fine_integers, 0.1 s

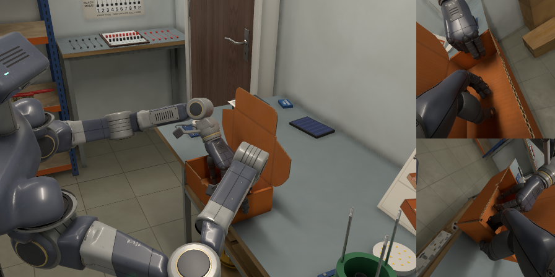R 560 -118 39, 30 -8 -95, -7 99 -11, 5, tips 14 38 122, 23 59 124, 6 58 123, -10 43 54, -22 42 51. L 564 33 21, 0 -1 -100, -24 97 -1, 27, tips 15 -25 126, 24 -67 126, 6 -66 126, -10 -40 66, -22 -39 59. Base. Camera 117 -898 727, 36 81 -47, 91 -40 0
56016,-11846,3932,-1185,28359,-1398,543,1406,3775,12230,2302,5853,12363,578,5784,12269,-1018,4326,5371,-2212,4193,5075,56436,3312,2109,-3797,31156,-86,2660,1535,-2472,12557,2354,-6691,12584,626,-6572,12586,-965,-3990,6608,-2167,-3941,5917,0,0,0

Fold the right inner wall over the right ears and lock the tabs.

55974,-11849,3786,-1148,28369,-1263,0,1661,5125,11830,2201,5403,12263,571,5550,12193,-1070,4257,5597,-2151,4190,5098,57345,3758,3470,-5854,30176,-1388,2810,1535,-2456,12495,2355,-6685,12549,626,-6682,12575,-963,-3972,6575,-2153,-3941,5921,10,-2,3
